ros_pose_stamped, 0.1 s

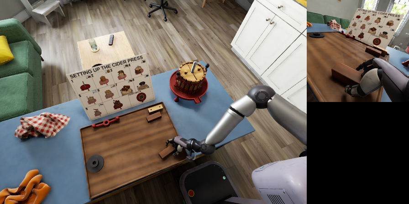R 340 254 33, -12 56 -82, 98 21 0, 33, tips 12 8 104, 13 71 106, 5 37 63, -8 34 55. Base. Camera 208 403 850, 46 -18 -87, -36 -93 0
pose: {position: {x: 0.3398, y: 0.2540, z: 0.0329}, orientation: {x: -0.600, y: -0.742, z: -0.188, w: 0.232}}
gripper: {position: 0.0329}
thumb: {thumb_x: 0.0125, thumb_y: 0.0083, thumb_z: 0.1044}
index: {index_x: 0.0130, index_y: 0.0709, index_z: 0.1057}
middle: {middle_x: 0.0050, middle_y: 0.0366, middle_z: 0.0626}
ring: {ring_x: -0.0083, ring_y: 0.0341, ring_z: 0.0555}
base: {forward: 0.0000, left: 0.0000, turn_left: 0.000}

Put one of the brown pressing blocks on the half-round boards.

pose: {position: {x: 0.3398, y: 0.2540, z: 0.0330}, orientation: {x: -0.600, y: -0.742, z: -0.189, w: 0.232}}
gripper: {position: 0.0275}
thumb: {thumb_x: 0.0125, thumb_y: 0.0143, thumb_z: 0.1044}
index: {index_x: 0.0130, index_y: 0.0669, index_z: 0.1057}
middle: {middle_x: 0.0050, middle_y: 0.0366, middle_z: 0.0627}
ring: {ring_x: -0.0083, ring_y: 0.0340, ring_z: 0.0550}
base: {forward: -0.0001, left: 0.0000, turn_left: 0.000}
